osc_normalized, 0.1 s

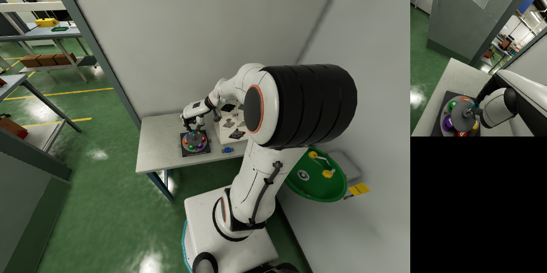R 506 59 133, 2 5 -100, 43 90 6, 2, tips 21 49 176, 23 82 178, 9 64 89, -15 61 79, -31 60 72. Base. Head -16 52. Camera 13 135 717, 58 -17 -79, -28 -96 0

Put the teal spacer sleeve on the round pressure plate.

[0.002, -0.005, -0.013, 0.000, 0.000, 0.000, 1.00, 0.000, 0.000, 0.000, 0.000, 0.000, 0.000, 0.000, 0.000, 0.000, 0.000, 0.000, 0.000, 0.000, 0.000, 0.000, 0.000, 0.000, 0.000, 0.000, 0.000]
